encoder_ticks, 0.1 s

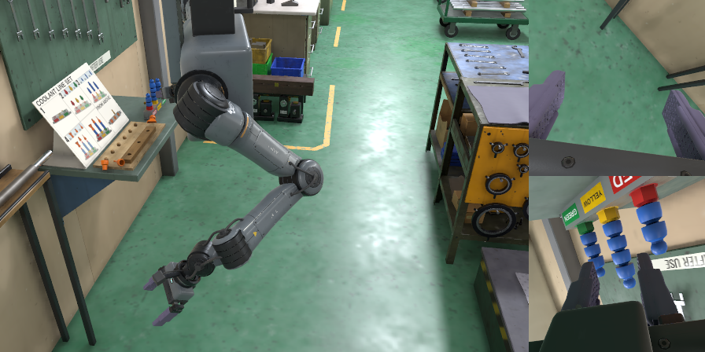R joints -24 101 -65 96 46 -51 -44, 240 -790 910, 52 -76 -39, 85 52 13, 39. L joints -51 -10 46 127 -55 -21 -136, 196 379 818, 67 -7 -74, 26 -91 32, 94. Torso joints 456. Base. Camera 1 1326 1791, -8 -84 -53, -99 10 -1
1771,3195,1314,3143,2569,1473,1548,39,1470,1937,2567,3498,1421,1804,500,94,456,0,0,2048

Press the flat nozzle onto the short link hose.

1861,3278,1329,3228,2229,1525,1804,39,1470,1937,2567,3499,1421,1804,501,94,455,0,0,2048
